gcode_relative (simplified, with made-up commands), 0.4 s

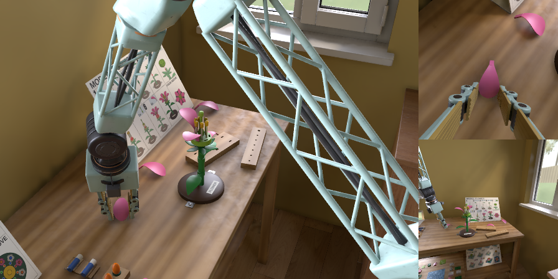R 764 -226 33, 15 -27 -95, -87 -49 0, 44. Base. Camera 181 591 943, 31 -77 -57, -93 -38 1

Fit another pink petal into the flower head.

G91 G1 X-5.3 Y-2.2 Z52.0 A0.5 B0.9 C0.5 S34.6
